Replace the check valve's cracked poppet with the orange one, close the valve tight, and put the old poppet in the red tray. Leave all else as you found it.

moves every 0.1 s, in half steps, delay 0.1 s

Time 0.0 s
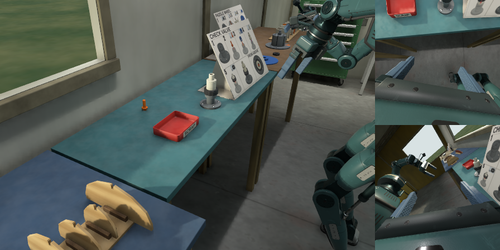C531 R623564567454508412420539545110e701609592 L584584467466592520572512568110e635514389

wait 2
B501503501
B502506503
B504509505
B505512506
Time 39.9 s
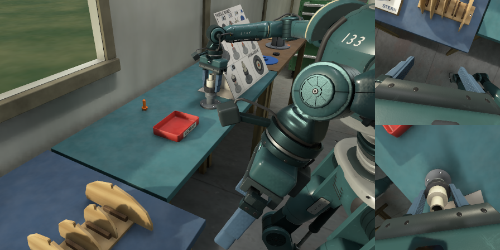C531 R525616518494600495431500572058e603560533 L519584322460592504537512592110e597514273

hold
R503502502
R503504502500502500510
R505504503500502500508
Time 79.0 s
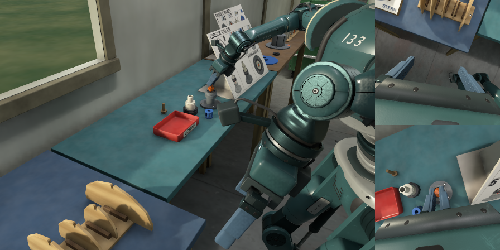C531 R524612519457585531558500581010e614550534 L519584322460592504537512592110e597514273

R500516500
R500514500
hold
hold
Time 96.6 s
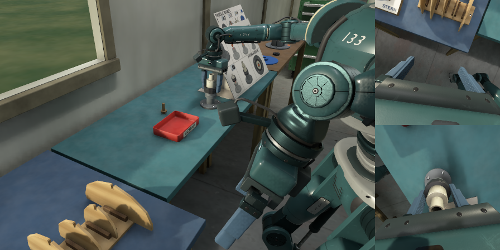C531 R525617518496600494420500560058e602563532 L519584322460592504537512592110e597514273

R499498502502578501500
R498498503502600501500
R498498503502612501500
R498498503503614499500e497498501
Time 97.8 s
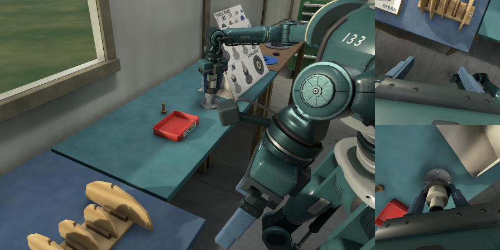C531 R525617518497600505593501537058e601565532 L519583322460592504537512592110e597514273

R500498504504614498500
R500498504502614497500
R500498504501616498500
R501498503501610498500
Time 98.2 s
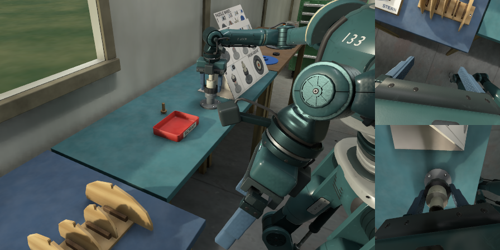C531 R525617518502600506591501458058e598568530 L519583322460592504537512592110e597514273

R501498503501580498500
R501498503501546498510
R501498503499522497500
R501498503499502497500
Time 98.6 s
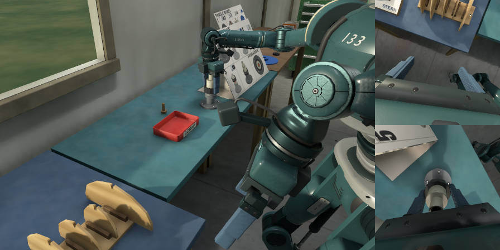C531 R526617519505600504551501414064e596571529 L519583322460592504537512592110e597514273

R500502500498460499500
R500502500500416500500
R500500500500394500500
R500500500500390500500
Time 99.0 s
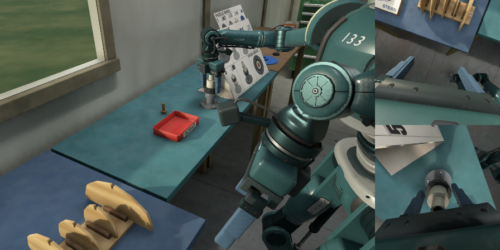C531 R525617519505600505572500431068e597570530 L519584322460592504537512592110e597514273

R500500500500390500500
R500500500500388500500
R500500500498388499500
R500500500498390499500
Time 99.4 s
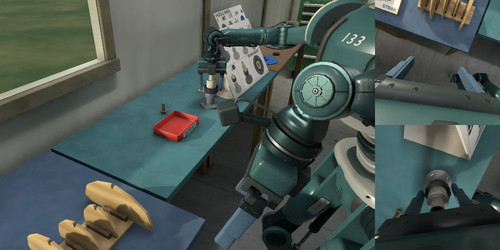C531 R525617519499600507599500513068e600566531 L519584322460592504537512592110e597514273

R498500499500390500500
R499500497500390500500
R500500500500390500500
R500500500498390499500
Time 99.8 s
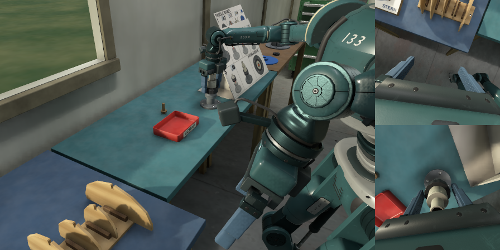C531 R525617519494600505561500579068e602564532 L519584322460592504537512592110e597514273

R500500500498388499500
R500500500500388500500
R500500500499390502500
R501500498497390501500
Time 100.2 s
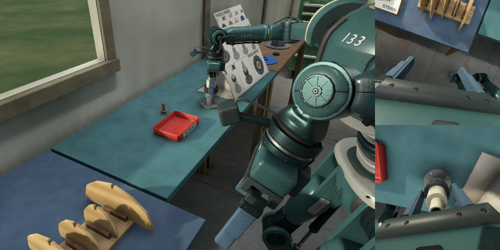C531 R525617519493600500496500600068e603562533 L519584322460592504537512592110e597514273

R500500500498390499500
R500500500500388500500
R500500500500388500500
R500500500500390500500
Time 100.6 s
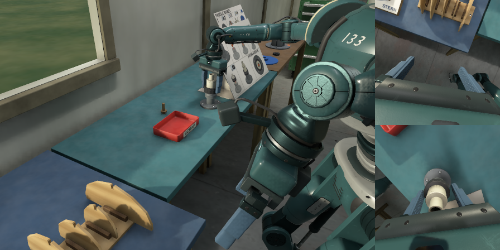C531 R525617519495600495426500567068e602562532 L519584322460592504537512592110e597514273

R501500498500390500500
R500500500500390500500
R500500500498390499500
R500500500498388499500
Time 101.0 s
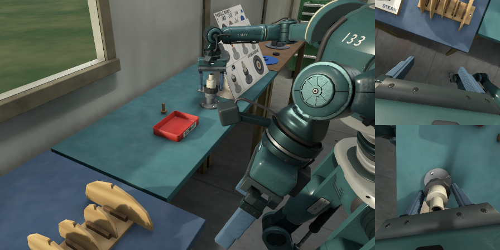C531 R525617519500600493400500495068e600564532 L519584322460592504537512592110e597514273

R500500500500388500500
R502500501500390500500
R502500501500390500500
R500500500500394500500
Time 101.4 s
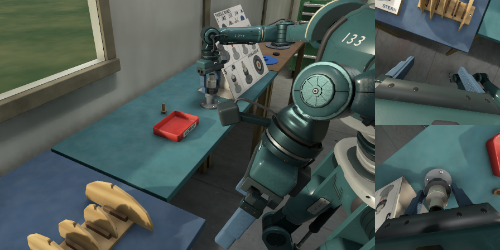C531 R526617518505600495433500425068e597565531 L519584322460592504537512592110e597514273

R500500500498420499500
R500500500498450499480
R499500502500476500500
R500500500502490501500
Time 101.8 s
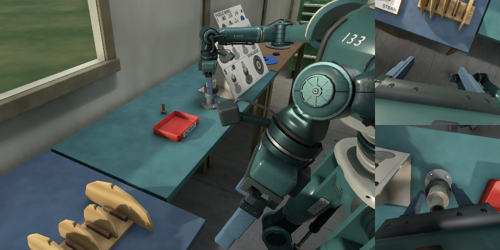C531 R526617519507600499485500401067e596565531 L519584322460592504537512592110e597514273

hold
hold
hold
hold
R501500503500544500500
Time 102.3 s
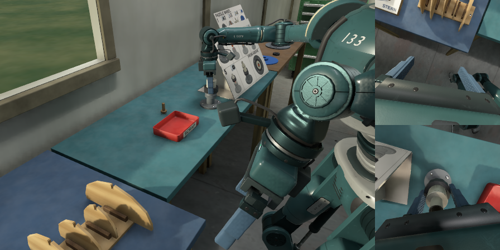C531 R525617518507600499490500400058e596565531 L519584322460592504537512592110e597514273

R500500500502588501500
R500500500503612499500
R500500500503614499500
R500500500503612499500
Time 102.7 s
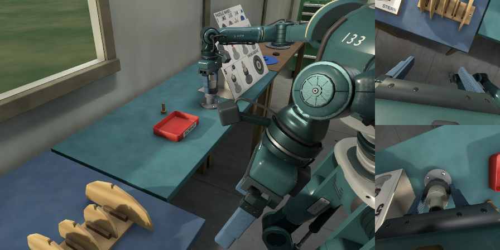C531 R525617518504600494429499430058e598565531 L519583322460592504537512592110e597514273

R500500500503610499500
R500500500503610499500
R500500500501610498500
R500500500501610498500
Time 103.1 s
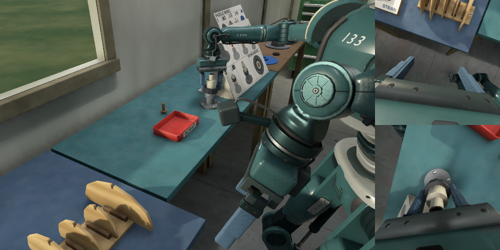C531 R525617518499600492400499501058e601564532 L519583322460592504537512592110e597514273

R500500500501612498500
R500500500501612498500
R499500502501610498500
R497500501501610498500
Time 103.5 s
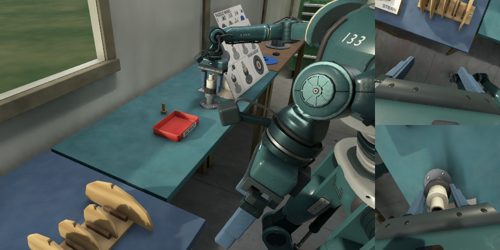C531 R525617518494600495430499572058e603562533 L519583322460592504537512592110e597514273

R497500501501612498500
R497500501501612498500e497496501
R499500502501612498500
R499500502500610500500
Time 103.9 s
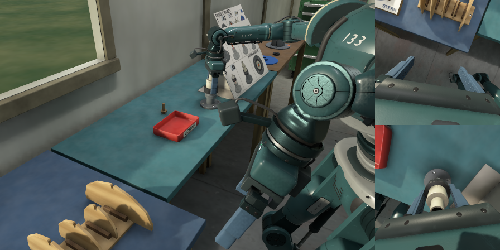C531 R525618518493600500503500600058e603562533 L519583322460592504537512592110e597514273

R499500502500610500500
R499500502500612500500
R499500502500612500500
R499500502500612500500
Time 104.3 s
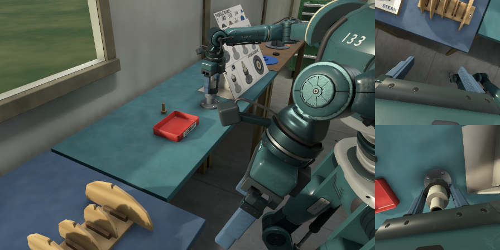C531 R525618518494600505566500575058e602563532 L519584322460592504537512592110e597514273

R499500502500612500500
R499500502500610500500
R499500502500610500500
R499500502501612498500
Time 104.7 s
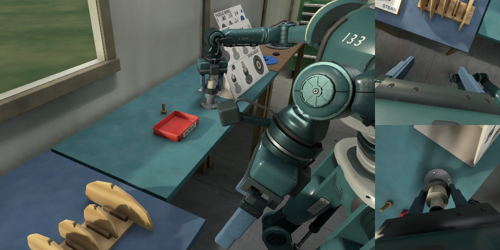C531 R525618518499600507600500506058e600566531 L519584322460592504537512592110e597514273

R499500502503612499500
R499500502503610499500
R501500503501606498500
R501500503500578500500
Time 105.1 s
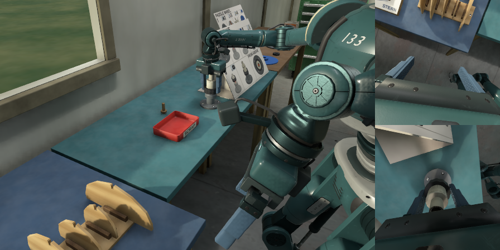C531 R526618518505600504568500427058e597570530 L519584322460592504537512592110e597514273

R499500502500546500510
R499500502500522500500
R500500500500502500500
R503500499501458498500
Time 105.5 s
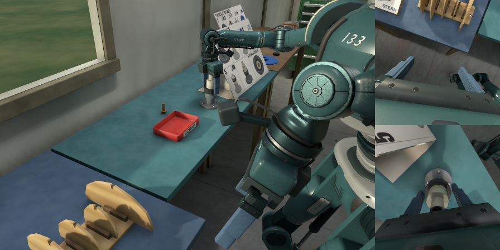C531 R525618519505600503551500414068e596570530 L519583322460592504537512592110e597514273

R502500501501416498500
R500500500500394500500
R498500499499390502500
R500500500498390499500
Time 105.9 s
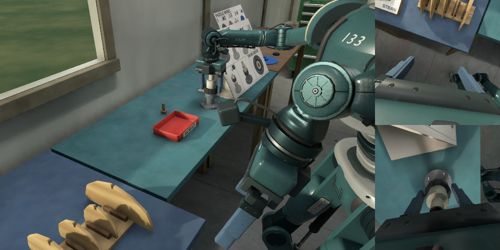C531 R525618519503600507590500456068e597569530 L519584322460592504537512592110e597514273

R500500500498390499500
R498500499500388500500
R500500500500388500500
R500500500500390500500
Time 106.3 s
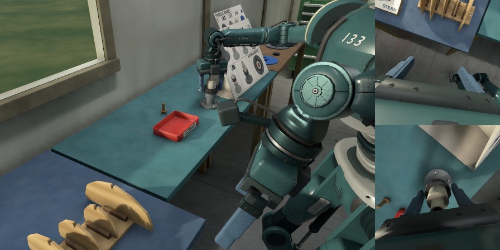C531 R525618518497600507594500534068e600566531 L519584322460592504537512592110e597514273

R500500500498390499500
R500500500498390499500
R500500500498390499500
R500500500499390502500
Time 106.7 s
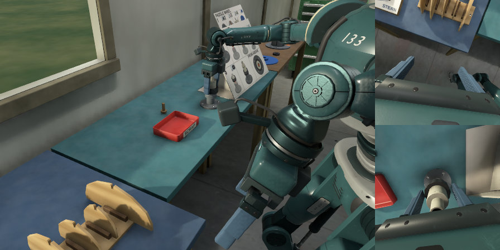C531 R525618518494600503543500590068e602563532 L519584322460592504537512592110e597514273

R500500500499388502500
R500500500500388500500
R498500499500390500500
R498500499500390500500
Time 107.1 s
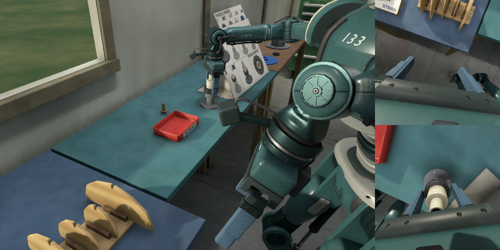C531 R525618518493600498465500594068e603562533 L519584322460592504537512592110e597514273

R500500500498390499500
R501500498498388499500
R501500498500388500500
R500500500500390500500
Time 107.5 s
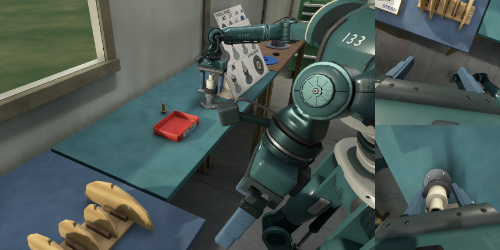C531 R525618518497600493409500541068e602563532 L519584322460592504537512592110e597514273

R500500500500390500500
R500500500498390499500
R502500501500390500500
R502500501500390500500
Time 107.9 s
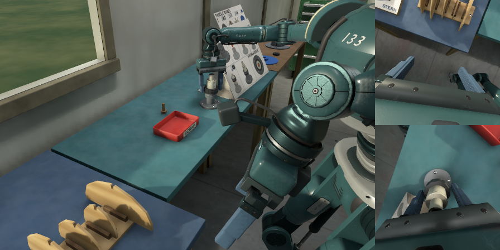C531 R525618518502600493406500465068e599564532 L519584322460592504537512592110e597514273

R500500500498388499500
R500500500498388499500
R500500500500394500500
R502500501500420500500
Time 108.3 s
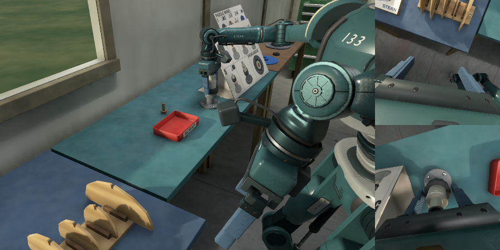C531 R526618518506600497460500409068e597565531 L519584322460592504537512592110e597514273

R500500500500450500480
R499500502500476500500
R500500500500490500500
hold
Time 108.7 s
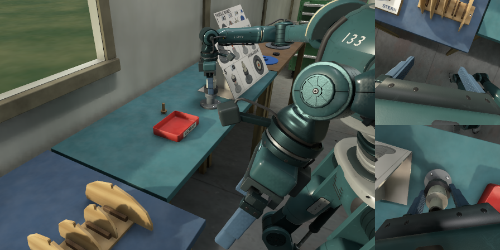C531 R526618518507600499492500400058e596565531 L519584322460592504537512592110e597514273

hold
R500500500500544500500
R500500500500588500500
R500500500500610500500
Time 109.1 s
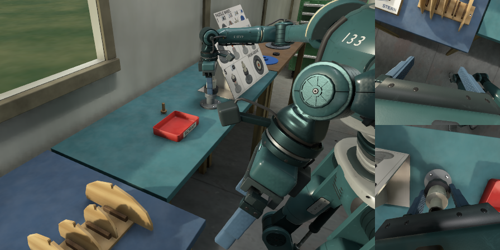C531 R526618518506600497463500407058e596565531 L519584322460592504537512592110e597514273

R500500500502612501500
R500500500502612501500
R500500500502612501500
R500500500501610498500
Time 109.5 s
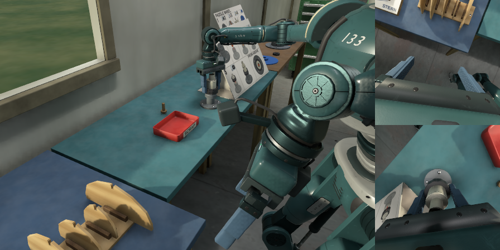C531 R526618518503600493412499453058e598564532 L519584322460592504537512592110e597514273

R500500500501610498500
R499500502503610499500
R499500502501612498500
R499500502501612498500
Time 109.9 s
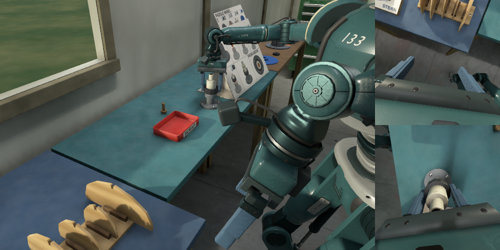C531 R525618518498600493404500529058e601563532 L519583322460592504537512592110e597514273

R499500502501612498500
R499500502501612498500
R499500502501612498500
R499500502501610498500
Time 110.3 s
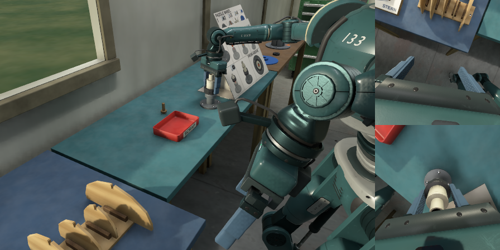C531 R525618518493600496454500589058e603562533 L519583322460592504537512592110e597514273

R499500502501610498500
R499500502503612499500
R499500502503612499500
R499500502503612499500e489504498
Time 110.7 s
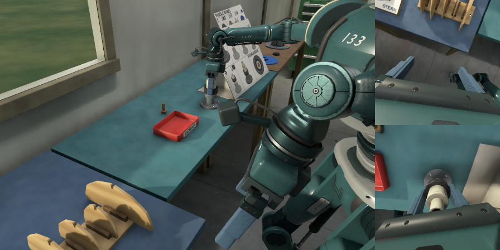C531 R525618518493600502531501595058e603563532 L519583322460592504537512592110e597514273

R499500502503612499500
R499500502503612499500
R499500502501610498500
R499500502501610498500
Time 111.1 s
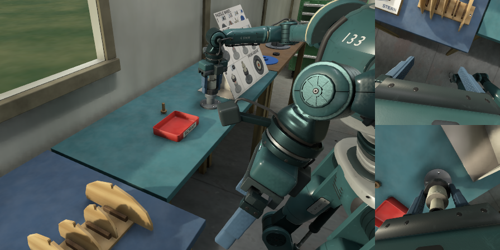C531 R525618518496600506590501544058e601564532 L519583322460592504537512592110e597514273

R499500502501612498500
R499500502501612498500
R499500502501612498500
R499500502501612498500
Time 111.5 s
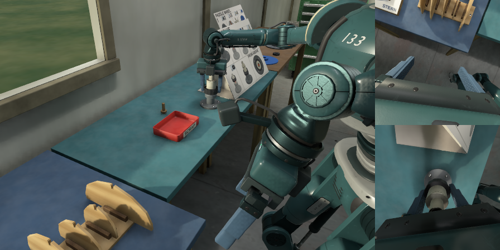C531 R525618518501600506595501468058e599567531 L519583322460592504537512592110e597514273

R499500502501606498500
R499500502501578498500
R499500502501546498510
R499500502501522498500
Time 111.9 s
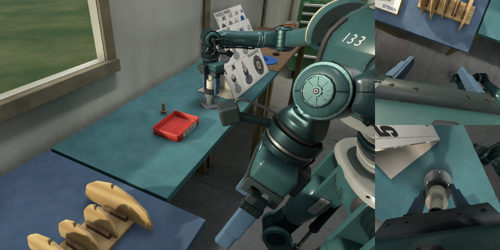C531 R526618518505600504556500417058e597570530 L519583322460592504537512592110e597514273

R499500502500502500500
R500500500498458499500
R501500498498416499500
R500500500500394500500
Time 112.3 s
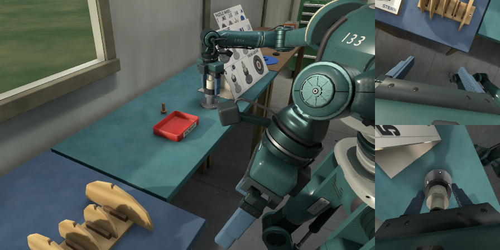C531 R525618519505600504567500426068e596570530 L519584322460592504537512592110e597514273

R500500500500390500500
R500500500500388500500
R500500500500388500500
R500500500500390500500
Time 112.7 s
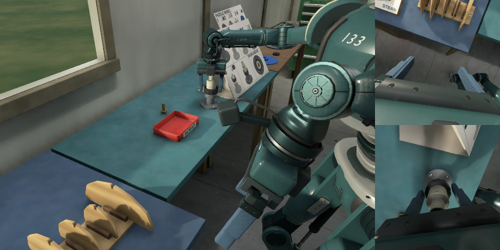C531 R525618519500600507600501495068e598568531 L519584322460592504537512592110e597514273

R500500500498390499500
R500500500498390499500
R500500500500390500500
R500500500500390500500
